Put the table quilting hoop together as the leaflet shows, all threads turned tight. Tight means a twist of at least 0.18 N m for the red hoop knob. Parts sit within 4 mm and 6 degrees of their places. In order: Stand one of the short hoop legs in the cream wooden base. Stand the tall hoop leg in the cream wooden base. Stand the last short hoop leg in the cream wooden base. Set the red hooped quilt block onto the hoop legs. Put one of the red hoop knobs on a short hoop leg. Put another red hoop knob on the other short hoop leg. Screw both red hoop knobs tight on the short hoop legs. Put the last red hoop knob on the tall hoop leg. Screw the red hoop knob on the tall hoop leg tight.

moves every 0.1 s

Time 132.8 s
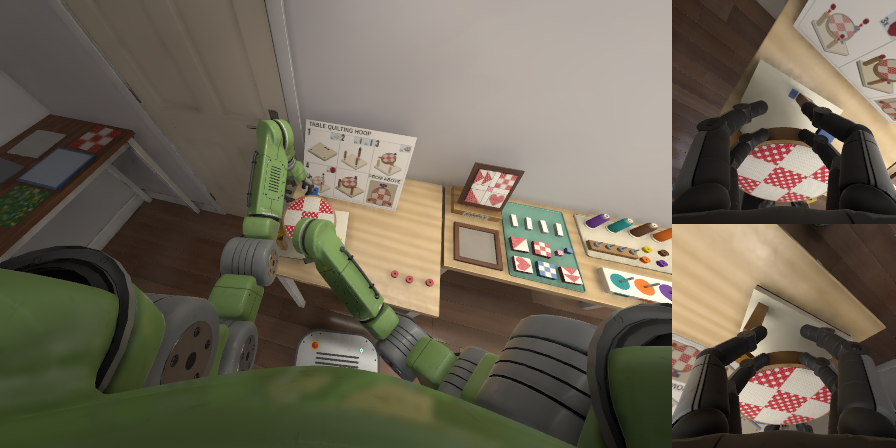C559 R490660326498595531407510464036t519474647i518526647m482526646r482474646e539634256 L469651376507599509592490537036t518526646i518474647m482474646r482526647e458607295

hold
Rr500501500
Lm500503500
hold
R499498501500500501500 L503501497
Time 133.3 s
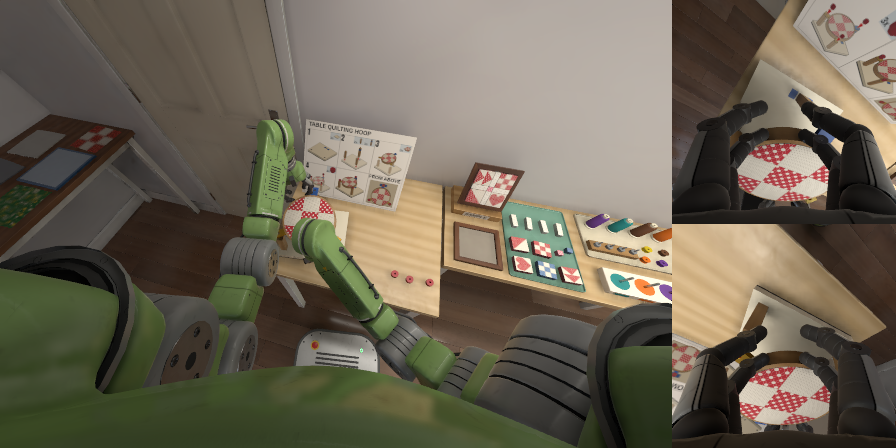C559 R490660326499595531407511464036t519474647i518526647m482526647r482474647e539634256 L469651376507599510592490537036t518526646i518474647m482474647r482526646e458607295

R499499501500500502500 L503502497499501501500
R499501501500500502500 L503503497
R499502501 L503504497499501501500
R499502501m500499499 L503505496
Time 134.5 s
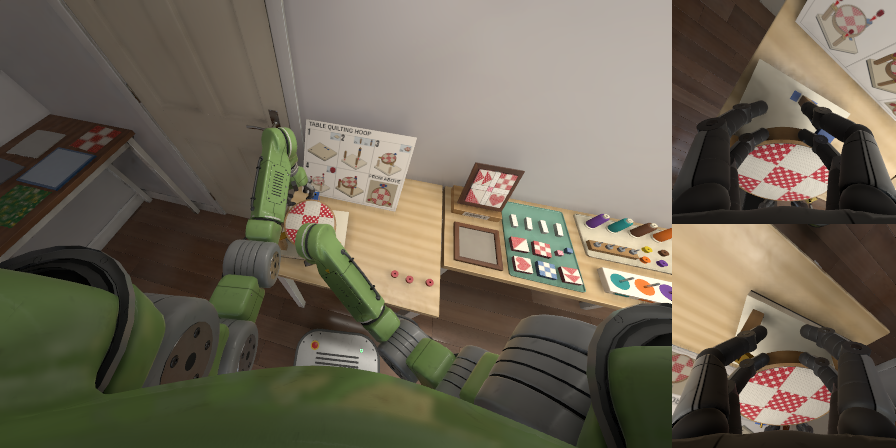C559 R490666326497595530407508465036t519474647i518526647m482526646r482474647e541636255 L469657376506599509593491536036t518526646i518474647m482474647r482526646e458610295

R499502501 L503505496m500503499
R499500502
Rm500500501 L502503496
hold
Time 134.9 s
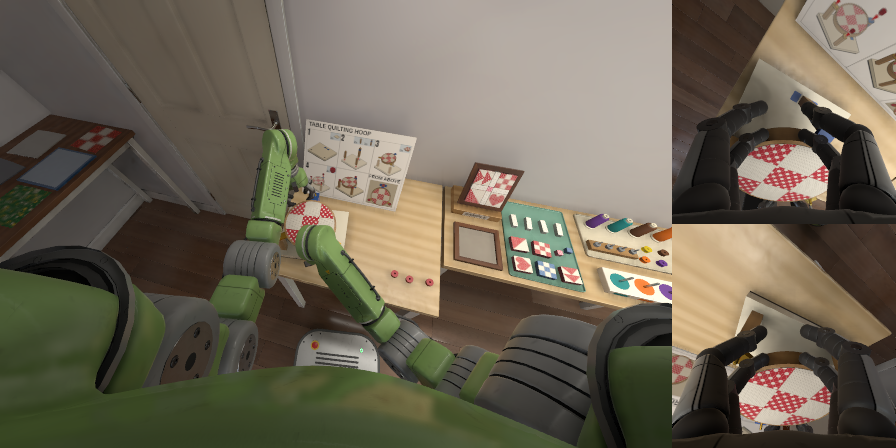C559 R490667326497595531407509465036t519474647i518526647m482526647r482473646e541636255 L469658376506599509593491536036t518526646i518474647m482474646r482526647e458610295

hold
R501500499t500501500i500499500m500499500r500501500 L501502499
R501500497r500502500 L500502501
R502500495 L499500503
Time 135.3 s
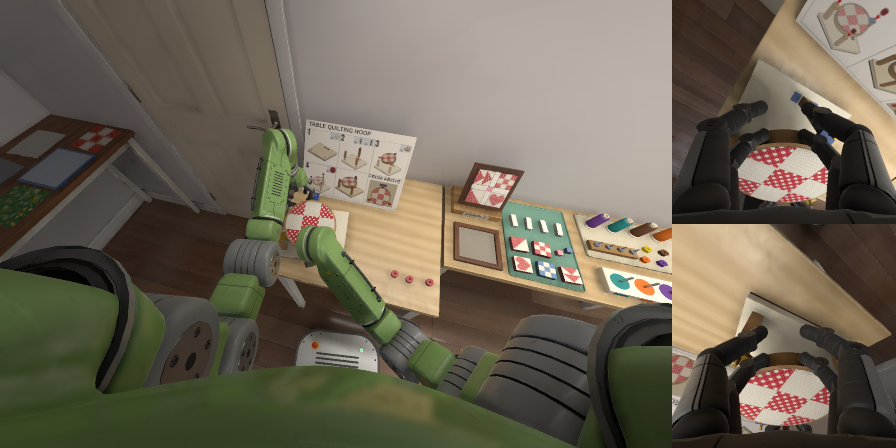C559 R490668325497595531407509465035t519475647i518526647m482526647r482474646e542636254 L469658377506599508593491536036t518526646i518474647m482476646r482525647e458610296

R503498493r500502500 L499496504m500501500
R503494492r500501500 L498491505m500499500r500501500
R503490493 L498487504m500498501r500502500
R502483494r500499500 L499480504
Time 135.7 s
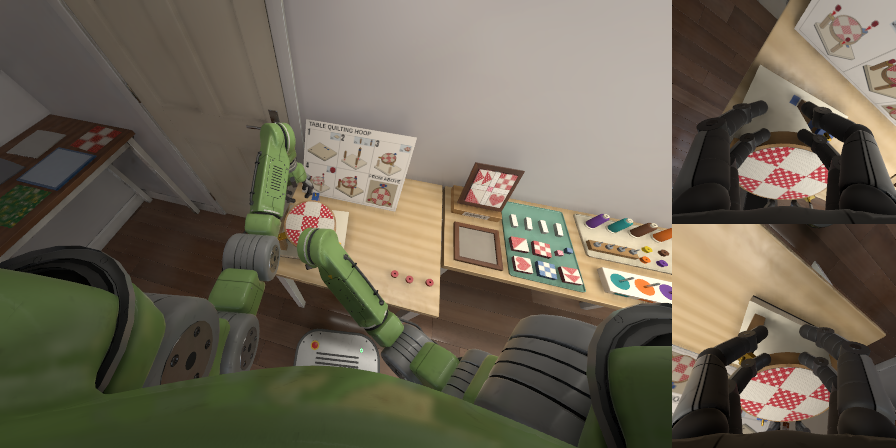C559 R491665323497595531407508464034t519475647i518525647m482526647r482476646e543636253 L468654379506599508593491536036t518526646i518474647m482475646r482525647e458608298

R503477495500499500500 L499475503
R509474499500494500500 L498470504m500499500
R516474504500486500500 L498469505
R521480508501475500500 L498475504
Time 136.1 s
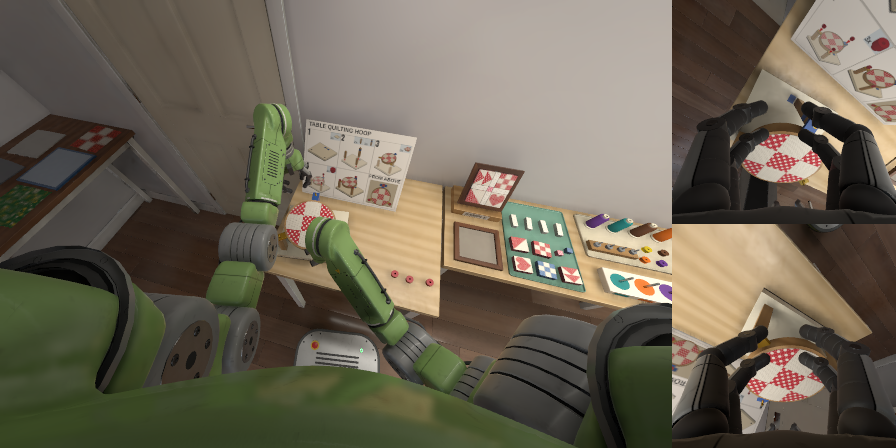C559 R495654323492595530413508452034t519475647i518525647m482526647r482475646e543634254 L467643381506599508593491536036t518526646i518474647m482474647r482526647e458602301

R523487510502465499500 L499484502
R524494511502461498500 L500492500
R524497511502460498500
R524500511503459498500
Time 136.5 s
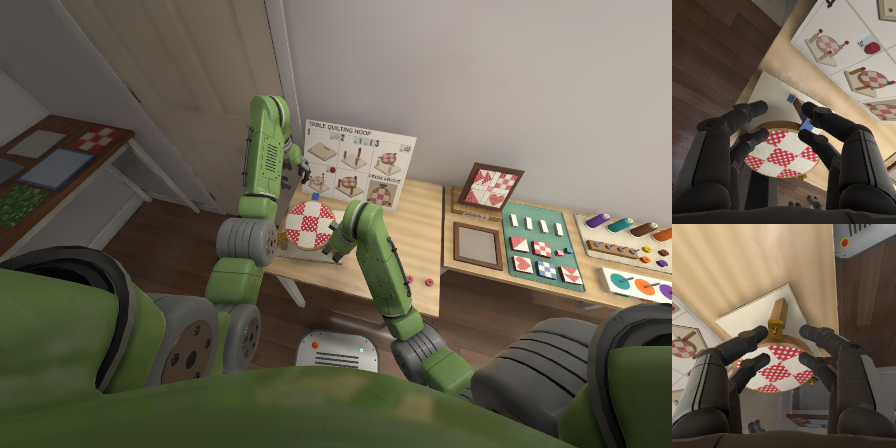C559 R504652328478594524452511413034t519475647i518525647m482525647r482475646e547633253 L466640382506599508593491536036t518526646i518474647m482474647r482526647e458599302

R525502511504459497500
R525505511504459496500
R525507511504459495500
R524508511504460495500
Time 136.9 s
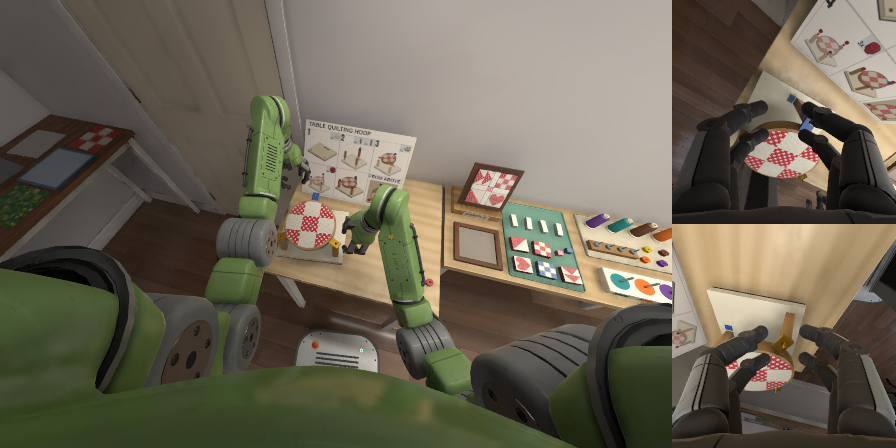C559 R514654333472595514509517402034t519475647i518525647m482525647r482475646e549630257 L466640382506599508593491536036t518526646i518474647m482474647r482526647e458599302

R524510511504460495500
R524511510503460495500
R524512509503459494500
R524513509503459493500
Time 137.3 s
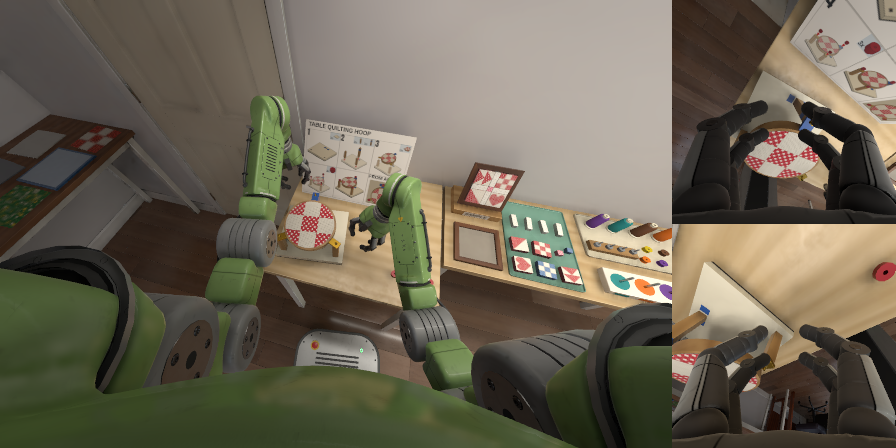C559 R524660337474597501562518424034t519475647i518525647m482525647r482475646e550625263 L466640382506599508593491536036t518526646i518474647m482474647r482526647e458599302

R523514509503460493500
R523515509503460493500
R522516508502460492500
R521516507502460492500
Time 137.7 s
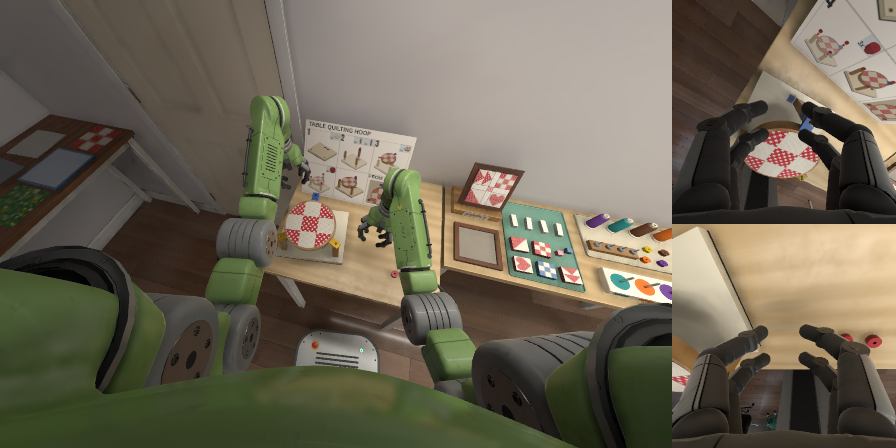C559 R534666341486599492595511471034t519475647i518525647m482525647r482475646e550620269 L466640382506599508593491536036t518526646i518474647m482474647r482526647e458599302

R519515506501461492500
R515512504500465493500
R509508503500470494500
R505505501500479495500
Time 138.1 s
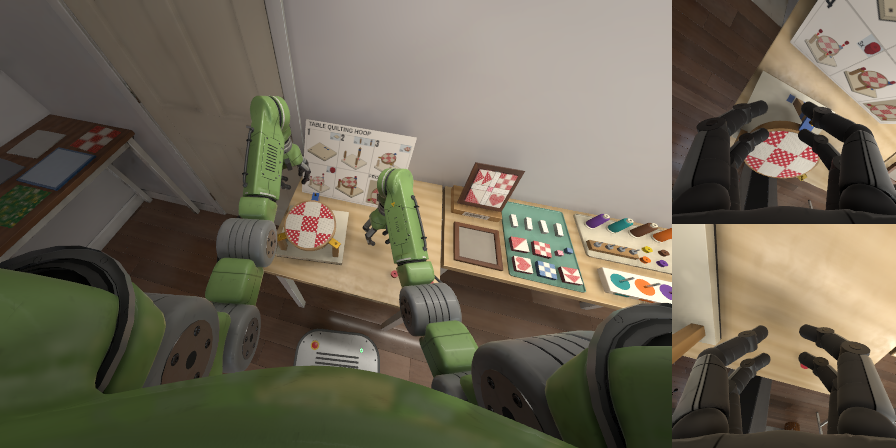C559 R540671343500599488598502518034t519475647i518525647m482525647r482475646e549617273 L466640381506599508593491536036t518526646i518474647m482474647r482526647e458599302

R502502500500487497500
R501500499500494499500
hold
hold
hold
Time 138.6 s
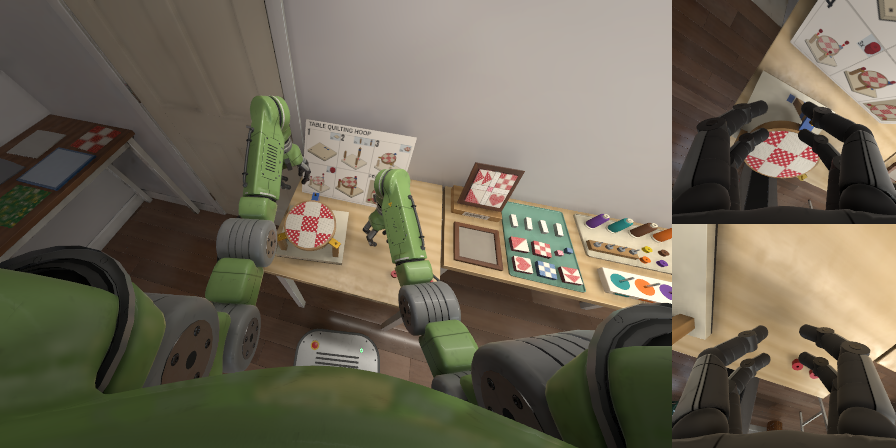C559 R540672343503599488597500526034t519475647i518525647m482525647r482475646e549616274 L466640381506599508593491536036t518526646i518474647m482474647r482526647e458599302

hold
hold
L501499499
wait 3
B497498497
B486492488
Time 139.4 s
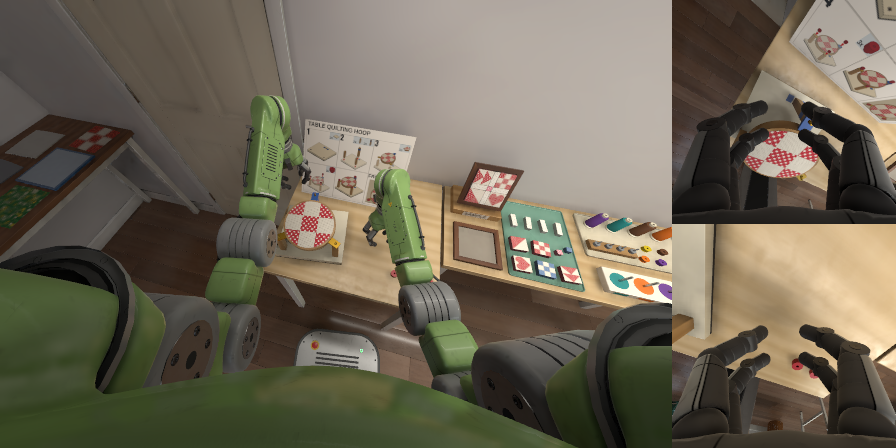C559 R541672343503599488597500526034t519475647i518525647m482525647r482475646e549616274 L467640381506599508593491536036t518526646i518474647m482474647r482526647e458599302

B471485476
R503498495501500500500 B458478467
L506493490501500501500 B452475462
B453476462
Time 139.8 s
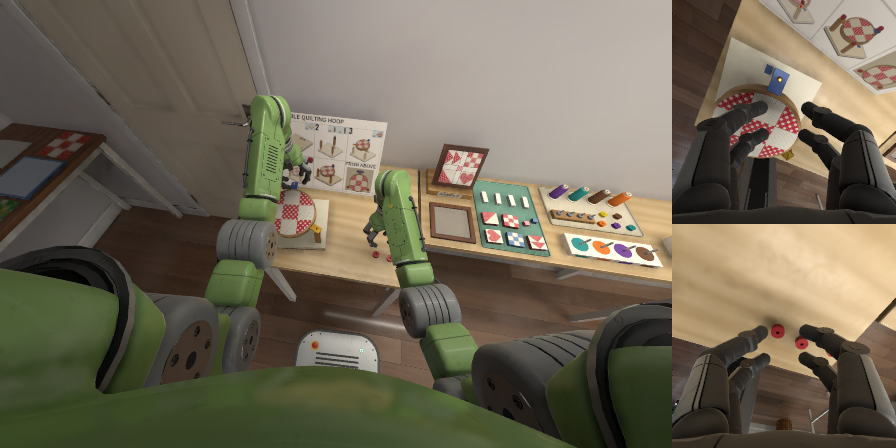C559 R541672342503599489597500526034t519475647i518525647m482525647r482475646e547616275 L467639380506599508593492536036t518526646i518474647m482474647r482526647e456599302

B461480468
B474487479
B489495492
hold
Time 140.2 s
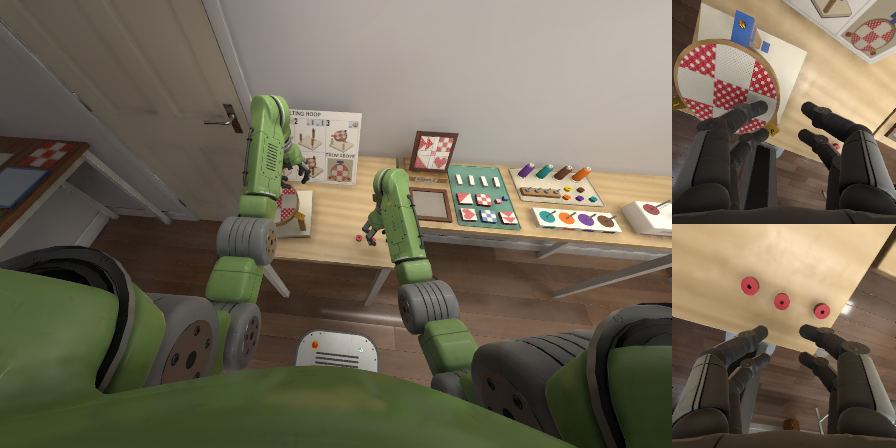C559 R539671345503599489597500526034t519475647i518525647m482525647r482475646e547616277 L465639383505599509593492536036t518526646i518474647m482474647r482526647e456599306

hold
hold
R504499495
hold
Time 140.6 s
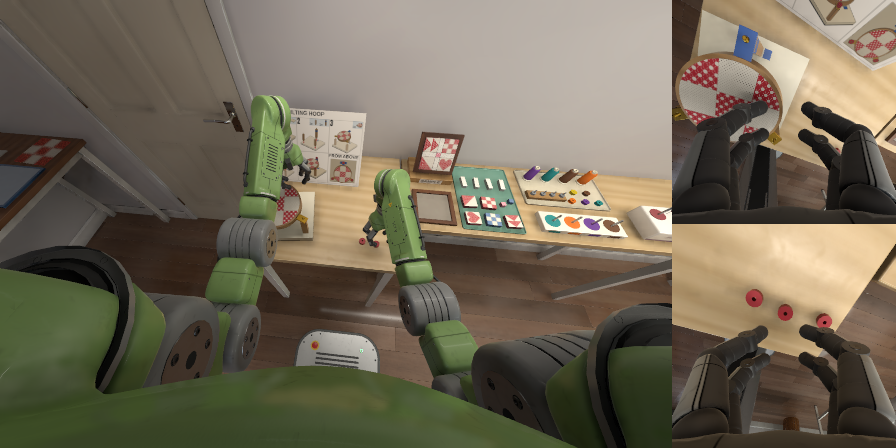C559 R541672342503599488597500526034t519475647i518525647m482525647r482475646e549616272 L467640381506600508593492536036t518526646i518474647m482474647r482526647e458599300

hold
hold
hold
hold
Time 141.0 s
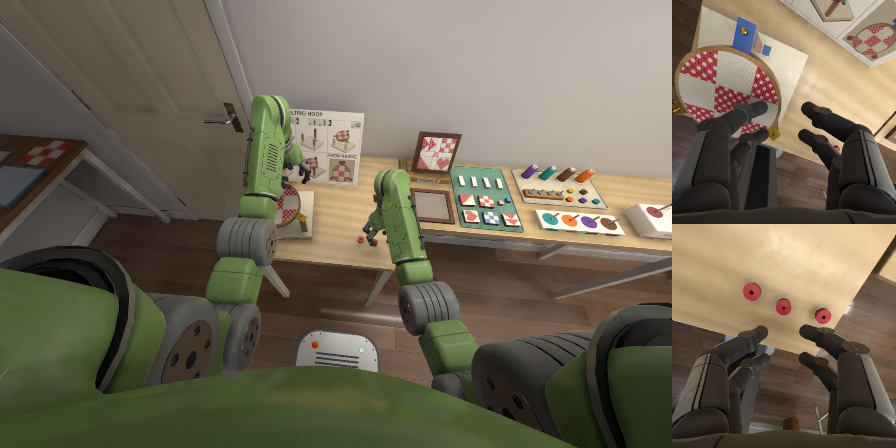C559 R540672343503599489597500526034t519475647i518525647m482525647r482475646e548616274 L467640382506600508593492536036t518526646i518474647m482474647r482526647e458599303

R499501501
R500506501
R500512501
R500515501
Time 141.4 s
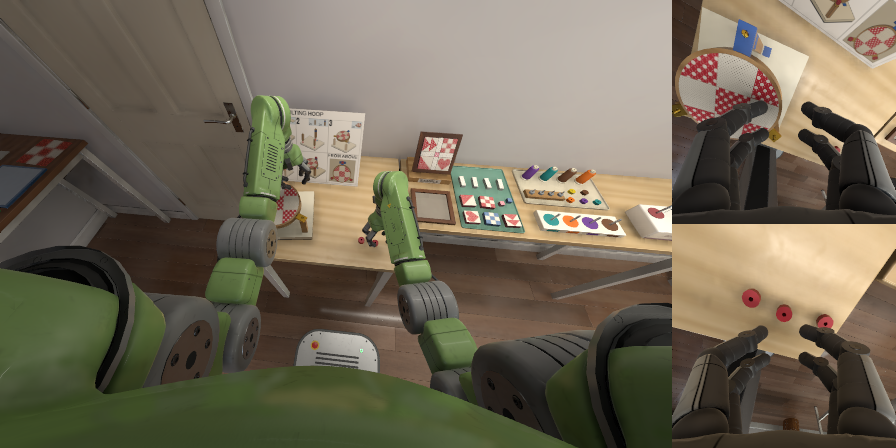C559 R540676344503599488597500526034t519475647i518525647m482525647r482475646e548617274 L467640381506600508593492536036t518526646i518474647m482474647r482526647e458599302

R500514500
R500510500
R500506500
hold
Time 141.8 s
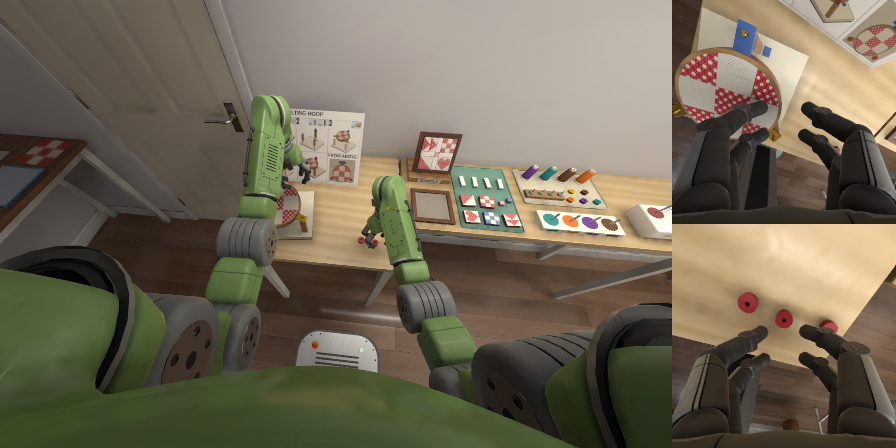C559 R540680344503599488597500526034t519475647i518525647m482525647r482475646e548619275 L467640382506600508593492536036t518526646i518474647m482474647r482526647e458599302

hold
hold
hold
hold
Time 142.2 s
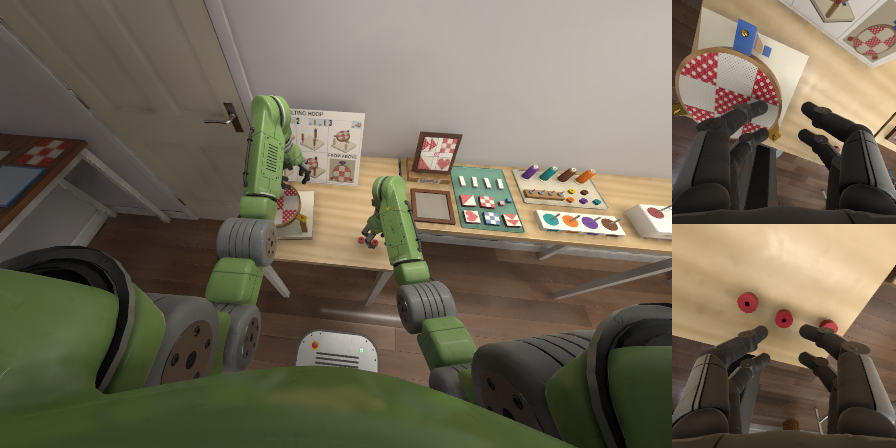C559 R540680344503599489597500526034t519475647i518525647m482525647r482475646e548619275 L467640382506600508593492536036t518526646i518474647m482474647r482526647e458599302

R501503498500492500500
R503507498500485500500
R503512498500483500500
R503515498500485500500
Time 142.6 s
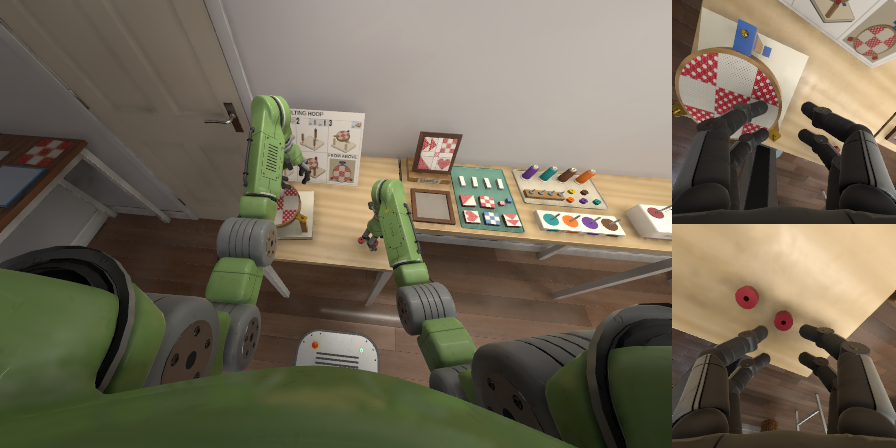C559 R541683344505599489590500543034t519475647i518525647m482525647r482475646e548620274 L467640382506600508593492536036t518526646i518474647m482474647r482526647e458599302

R502515498500490500500
R501513498500495500500
R500510499
R500506499
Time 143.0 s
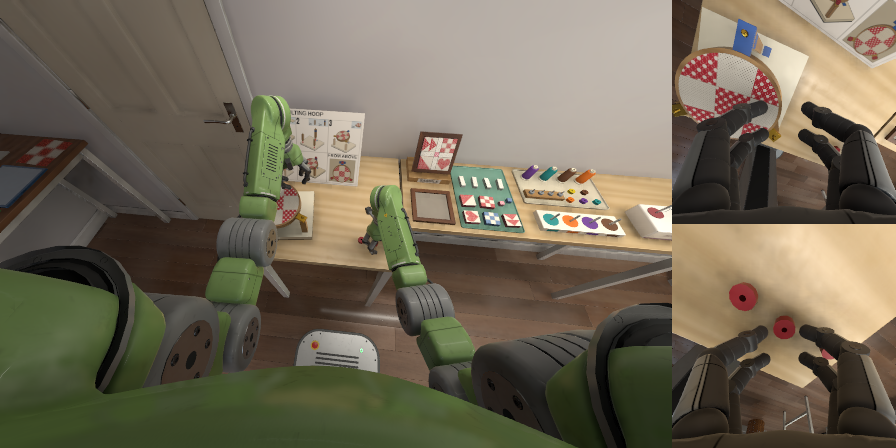C559 R542689344506599489587500550034t519475647i518525647m482525647r482475646e548621274 L467640382506600508593492536036t518526646i518474647m482474647r482526647e458599302

R500502500
hold
hold
hold
R501500498t500505500i500495500m500494500r500505500 L501500498500491500500t500498499i500503499m500503499r500497499
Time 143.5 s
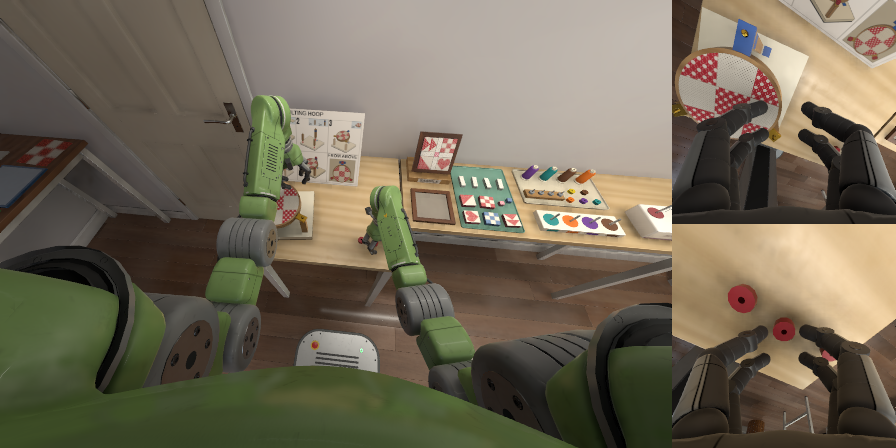C559 R542689344506599489587500550034t519475647i518525647m482525647r482475646e548621274 L467640382506600508593492536036t518526646i518474647m482474647r482526647e458599302

R501501499r500510500 L502501497500481499500t500493498i500511497m500511497r500490497
R500501499t500505500i500495500 L505504496499472499500t500498500i500504499m500504499r500496499
R500501499t500505500i500495500m500494500r500505500 L509506494499465498500t500493498i500510497m500510497r500490497
Rt500505500i500495500m500495500r500503500 L512508493499462498500t500503502i500494502m500494502r500505502
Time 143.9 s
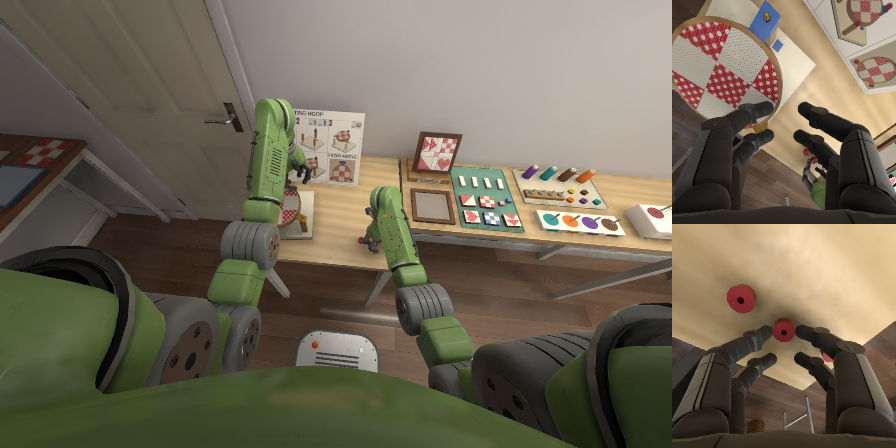C559 R542690344506599489587500550023t519481647i518520647m482519647r482483646e548622274 L468642381504600509573491567025t518522645i518481645m482481645r482519645e459602301

Rt500501499i500498499m500498499 L514510491499461498500t500503501i500494502m500494502
R500498499t500515494i500478491m500480491r500521491 L515511490499461498500
R500494499t500527486i500461478m500464479r500537478 L517512490500461498500
R500484499t500531483i500457473m500462475r500538474 L518512490500460498500
